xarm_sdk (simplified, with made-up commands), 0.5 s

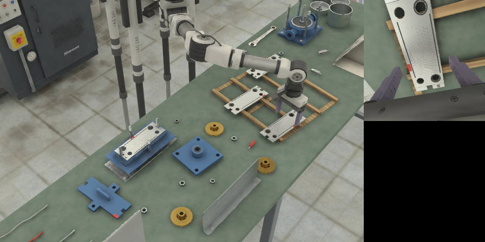R 864 136 58, 0 -2 -100, -99 -15 0, 86. Base. Camera 1719 -847 1280, -61 36 -71, 52 85 -2
arm.set_servo_cartesian([863.7, 135.9, 58.1, 179.9, -1.2, -81.5])
arm.set_gripper_position(664)
base.move(0.0, 0.0, 0.0)

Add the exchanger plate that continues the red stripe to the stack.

arm.set_servo_cartesian([864.6, 137.8, 47.7, 179.9, -0.5, -82.0])
